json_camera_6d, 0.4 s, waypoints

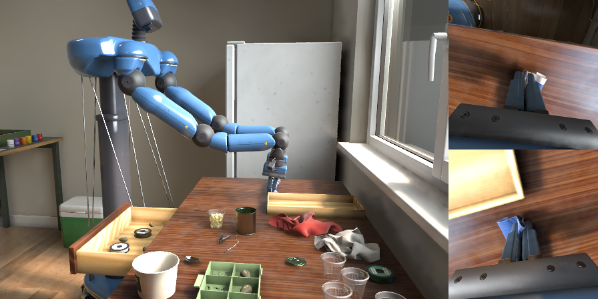R 197 182 1564, -15 97 20, -97 -18 15, 7. L 240 143 1804, -15 97 20, 97 18 -15, 8. Base. Camera 1215, 0 -99 -17
{"right": {"position": [0.197, 0.182, 1.564], "rotation": [-0.183, 0.173, -0.968, -0.972, -0.180, 0.152], "gripper": 0.007}, "left": {"position": [0.240, 0.143, 1.804], "rotation": [0.179, -0.169, 0.969, 0.973, 0.177, -0.149], "gripper": 0.008}, "base": [0.000, 0.000, 0.000]}

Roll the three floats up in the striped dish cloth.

{"right": {"position": [0.195, 0.184, 1.564], "rotation": [-0.183, 0.171, -0.968, -0.968, -0.200, 0.148], "gripper": 0.005}, "left": {"position": [0.239, 0.143, 1.804], "rotation": [0.179, -0.166, 0.970, 0.970, 0.197, -0.145], "gripper": 0.006}, "base": [0.000, 0.000, 0.000]}
